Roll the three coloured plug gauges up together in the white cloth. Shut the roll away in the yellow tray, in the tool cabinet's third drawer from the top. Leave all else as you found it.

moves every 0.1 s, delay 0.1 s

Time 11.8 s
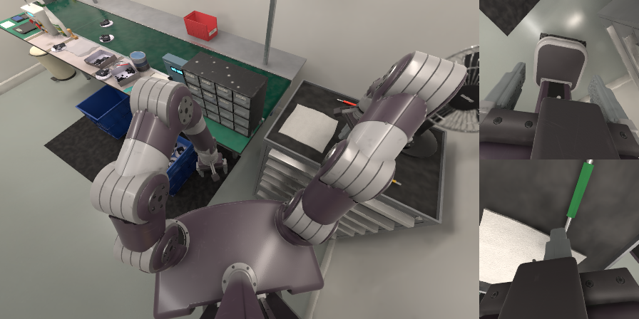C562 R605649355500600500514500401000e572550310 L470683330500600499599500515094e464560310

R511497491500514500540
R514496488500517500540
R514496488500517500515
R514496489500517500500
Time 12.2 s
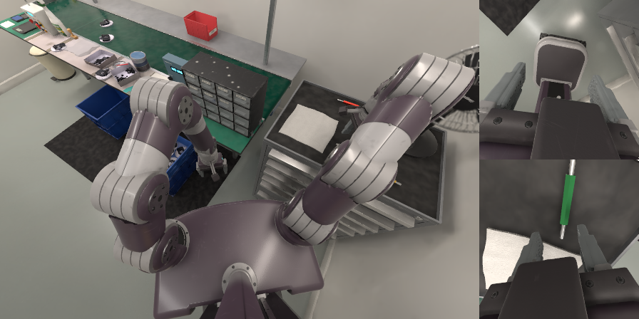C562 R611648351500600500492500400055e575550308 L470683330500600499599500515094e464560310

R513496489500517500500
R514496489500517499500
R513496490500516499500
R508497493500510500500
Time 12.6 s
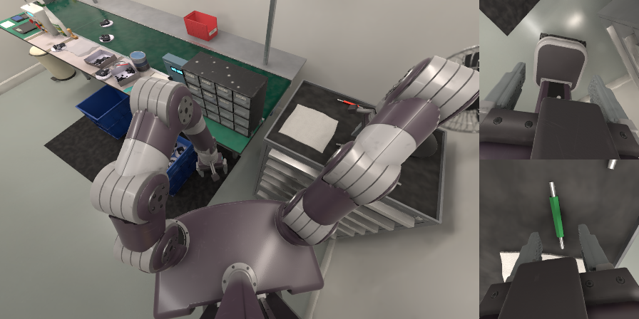C562 R617647347500600500468500405055e577550306 L470684330500600499599500515094e464560310

hold
hold
hold
hold
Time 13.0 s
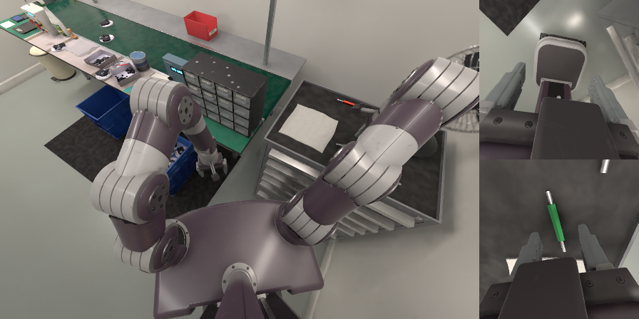C562 R617647347500600500465500406055e578550306 L470684330500600499599500515094e464560310

hold
R499499498
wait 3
R499509500501498500477
R499519502501495500500
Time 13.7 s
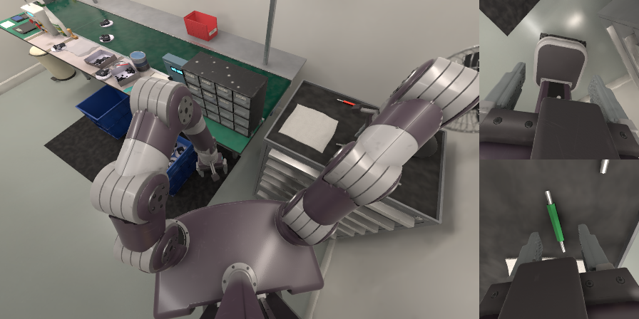C562 R617648347500600500466500406040e578551306 L470683330500600499599500515094e465560310

R500524502
R500522501500498499500
R499516499
R499508499
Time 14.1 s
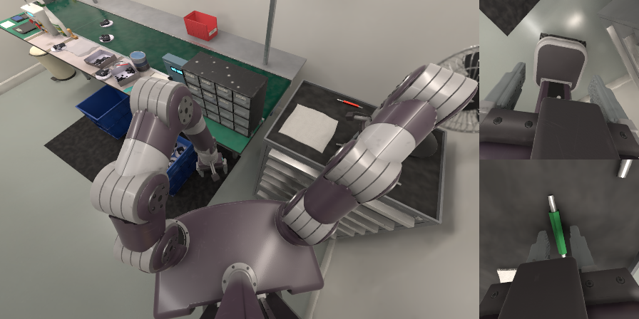C562 R617658347500600500470500405032e580555309 L470684330500600499599500515094e464560309

hold
hold
R499499499500500500468
hold
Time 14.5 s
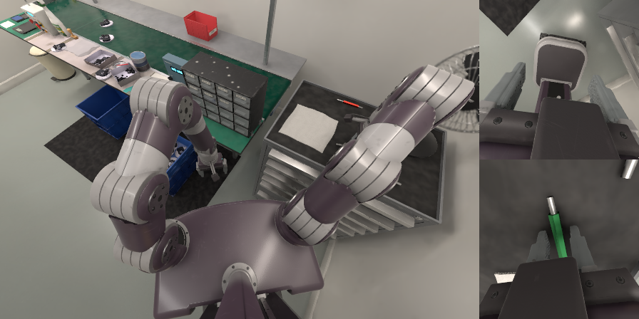C562 R617659348500600500470500405032e581555309 L470683330500600499599500515094e464560310

hold
hold
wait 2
R496481500500492500500
R491466504500483500500
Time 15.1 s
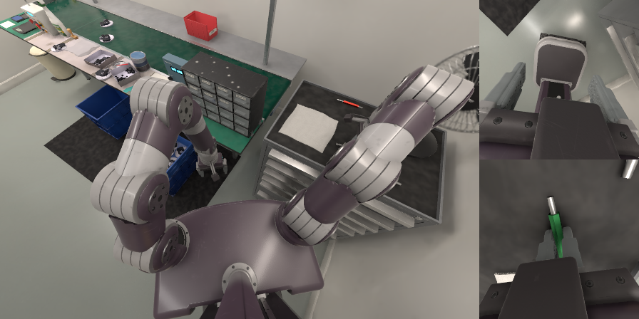C562 R617656348500600500474500403013e580554308 L470684330500600499599500515094e464560309

R480470512500475500500
R469484520500469500500
R462494526500466500500
R460498529500466500500
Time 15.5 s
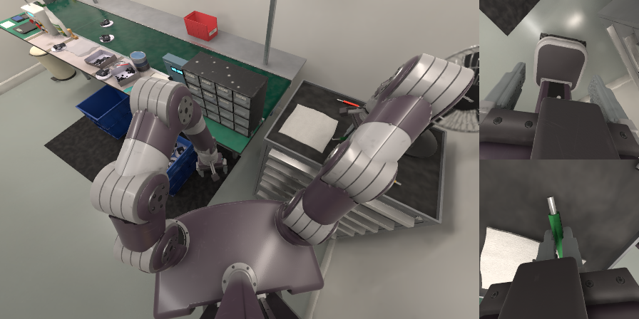C562 R608649354500600500509500400013e574550309 L470683330500600499599500515094e465560310

R459499530500466501500
R458499529500466501500
R459501528501466500500
R461504527501466500500
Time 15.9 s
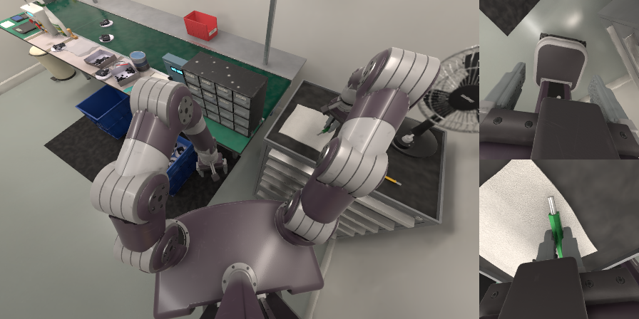C562 R591649366500600499556499417013e566551315 L470684330500600499599500515094e465560309

R469514521501471501500
R478524514500478501500
R489520507501487500500
R496510502501495500510
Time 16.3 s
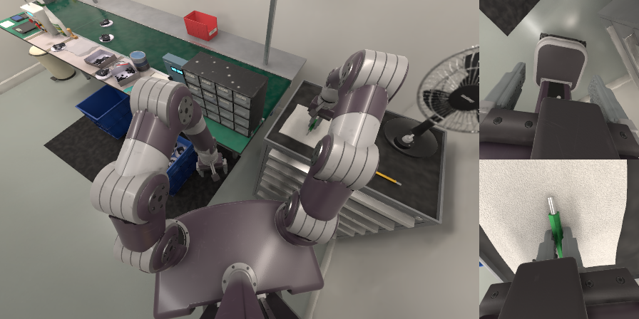C562 R580656374500600499583500444013e562555322 L470684329500600499599500515094e465560309

R499502499501499500508
hold
hold
R499498499
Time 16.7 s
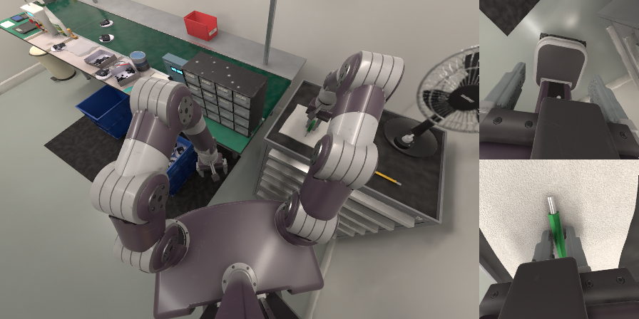C562 R580658375500600500584500445021e562557323 L470683329500600499599500515094e465560309

R500491499
R501484498500502500500
R503480495500509500500
R507480490500517500506
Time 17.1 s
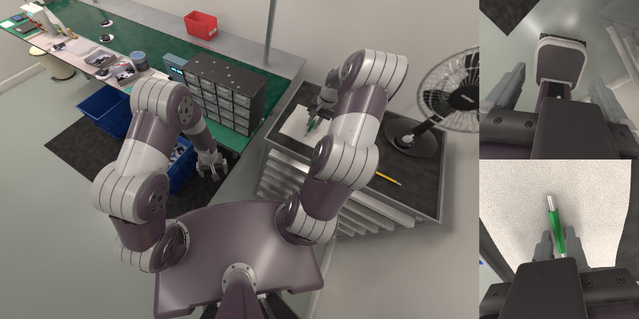C562 R580654374500600500582500443021e561555322 L470684329500600499599500515094e465560309

R520486478500523500500
R532492467500527500508
R537496461500528500500
R538497459499528500505
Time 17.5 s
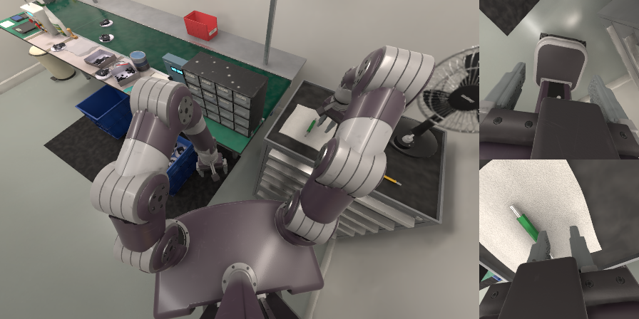C562 R592649363500600501554501416031e566549313 L470684329500600499599500515094e465560309

R538497459499528500500
R538498459499528500505
R539498459500529500500
R539498459500528499504
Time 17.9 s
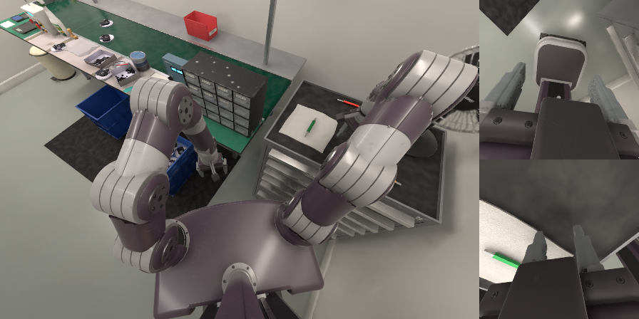C562 R606648348499600500521501402041e571548306 L470684330500600499599500515094e465560310

R539498459499528499500
R538498459499528499505
R538498459499528499500
R539498459499528499504
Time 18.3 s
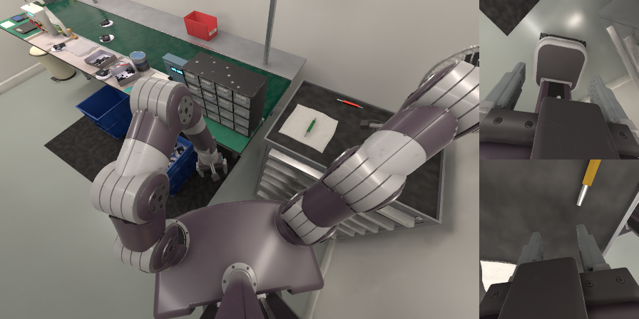C562 R623647332500600501479501402050e578547299 L470684330500600499599500515094e464560310

R539498459499528500500
R536497462500526500500
R523498475500517499500
hold
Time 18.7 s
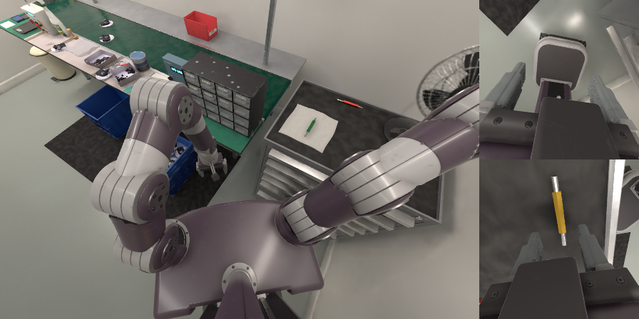C562 R638647316499600501443500418054e587550291 L470683330500600499599500515094e464560310

hold
hold
hold
hold
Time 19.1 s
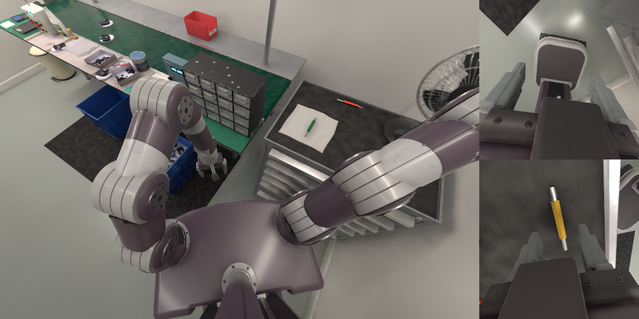C562 R639647316500600500442500418054e587550291 L470684330500600499599500515094e464560310

R501500499
hold
hold
hold
R499508498500499500477
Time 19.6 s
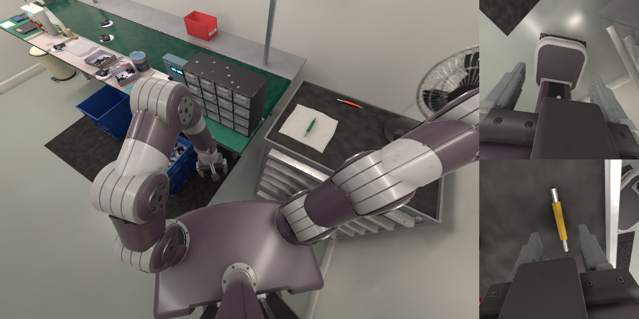C562 R639647316500600500442500418054e587550291 L470683330500600499599500515094e464560310

R499519497
R500524497500499500500
R500523497
R499516498
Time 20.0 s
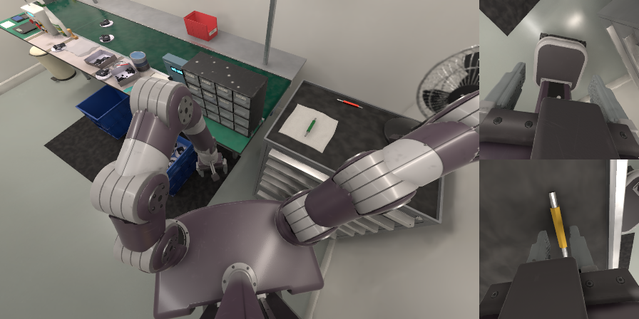C562 R639655315500600500444500417031e591554292 L470683330500600499599500515094e464560310

R499508499
R499502499
hold
hold
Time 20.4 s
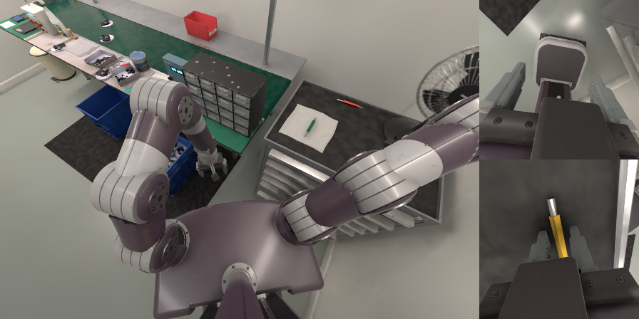C562 R639659315500600500444500417031e592555292 L470683330500600499599500515094e464560310

R499499499500500500468
hold
hold
hold
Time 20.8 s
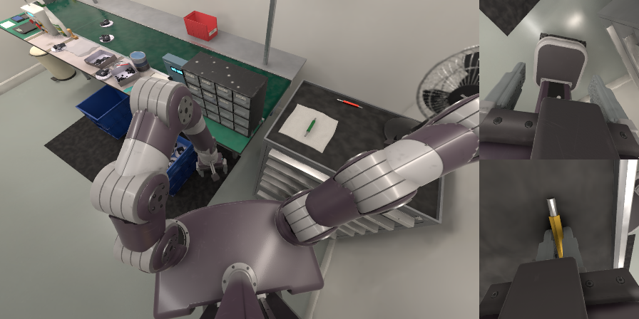C562 R639659315500600500444500417014e592555292 L470683330500600499599500515094e464560310

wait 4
R499498499
hold
hold
hold
R497482501500493500500
R494468504500485500500
R484471514500479500500
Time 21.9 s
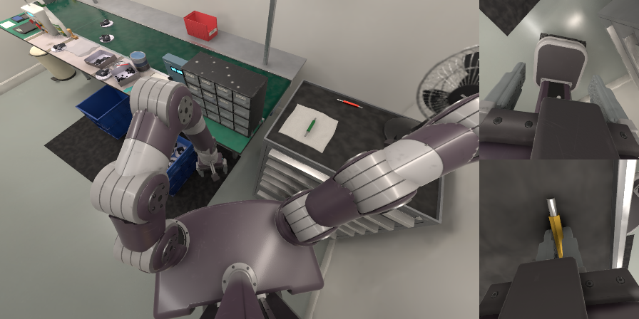C562 R639654315500600500449500414014e588552292 L470683330500600499599501515094e464560310

R473483525500476500500
R467492533500474500500
R465497536500474501500
R464499536500475501500
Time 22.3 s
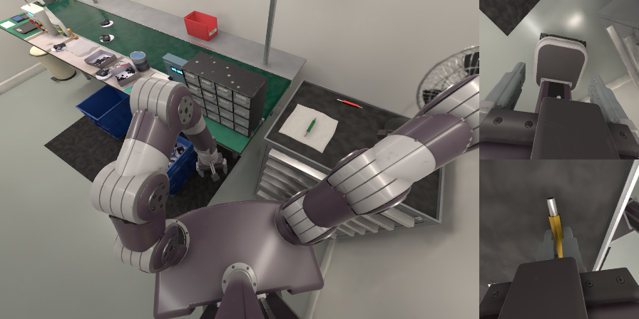C562 R630648325501600500477500403014e583548295 L470683330500600499599500515094e464560310

R464499537501475500500
R464499537501474500500
R464499536500474501500
R464499536500474501500
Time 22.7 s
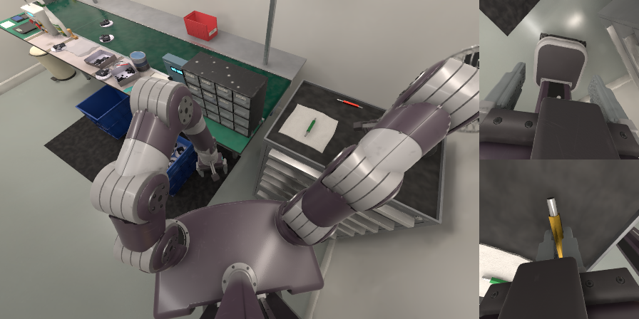C562 R613648342501600499519499402014e574548304 L470683330500600499599500515094e464560310

R464500537501475501500
R464500537501475500500
R464499536501474500500
R464501536501473501500
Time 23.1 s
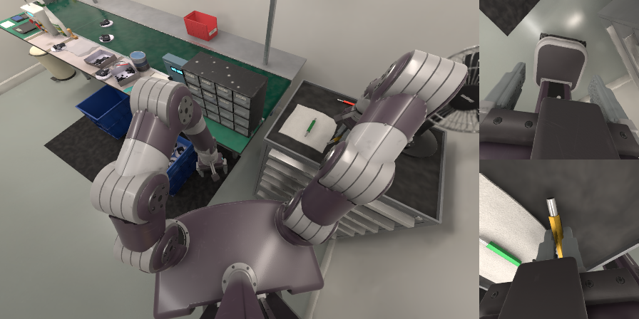C562 R599649357501600499553499415014e568550311 L470684330500600499599500515094e464560309

R466504534501474501500
R473515526501476500500
R482523517501480500500
R491519508501488500500
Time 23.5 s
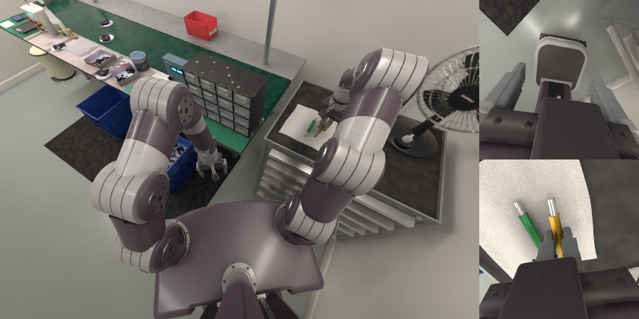C562 R587653370500600499580500440014e564555320 L470684329500600499599500515094e465560309

R497509502501496500510
R499502499500500500508
R499500498500500500500
hold
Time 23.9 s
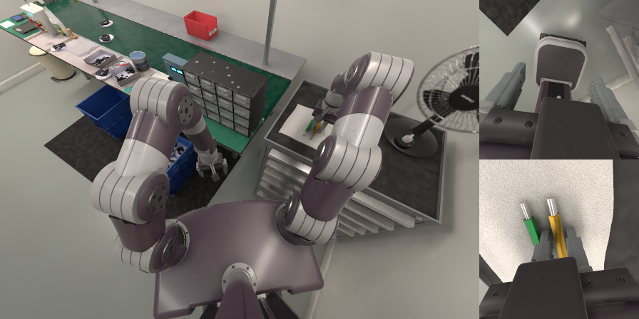C562 R585657371500600500584500445021e564556321 L470683329500600499599500515094e465560309

R500498499
R500491499
R500483499501501500500
R503480500503508500500
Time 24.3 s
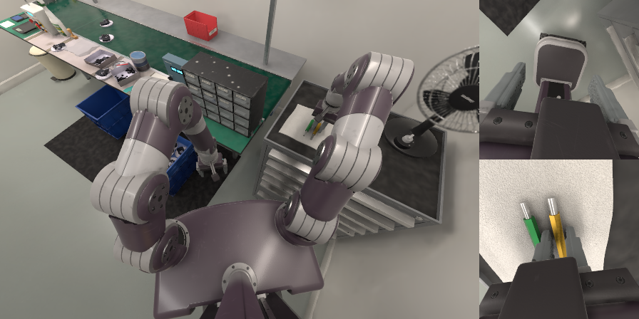C562 R585655371500600500584500445022e564555320 L470684329500600499599500515094e465560309

R507481503505515501506
R517486512507522501500
R527491520508526501506
R533496525509528502500
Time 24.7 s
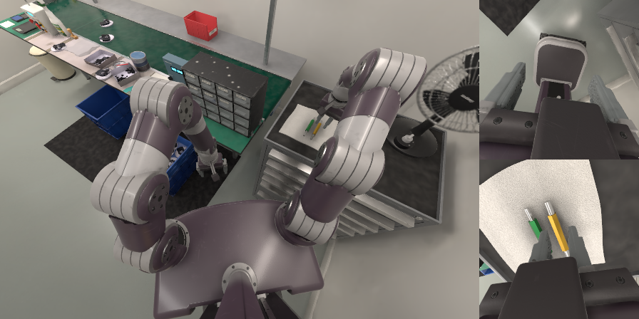C562 R589649374500600507571505430028e565553318 L470683330500600499599500515094e465560310

R535498527510529502505
R535497528510529501500
R535497527510529500506
R536497528510529500500
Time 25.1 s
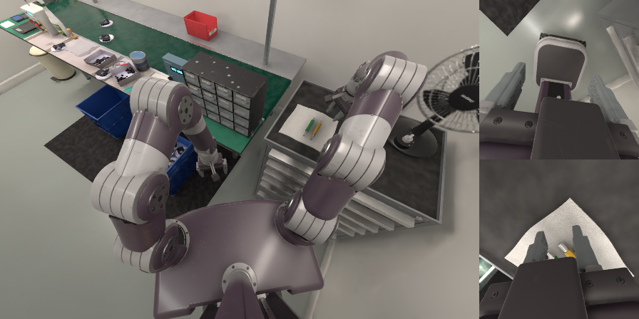C562 R603648385502598519536516408039e572559321 L470684329500600499599500515094e464560309

R536497527510529501505
R536497527510529501500
R537497527511529500505
R537497527511529500500
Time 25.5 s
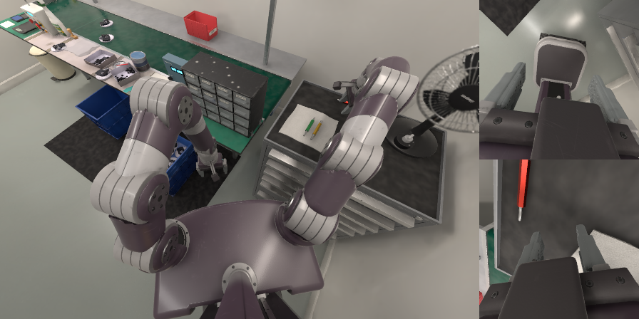C562 R621648399512595529490530405055e579570327 L470684329500600499599500515094e464560309

R533497525510527500500
R521498515506518500500
R508498505503507499500
hold
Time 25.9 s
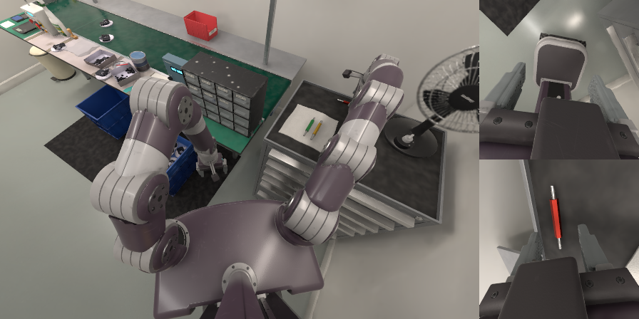C562 R632647407521592533461539417055e582579330 L470684329500600499599500515094e464560309

hold
R501507502501502500477
R503516506501504501500
R504522507
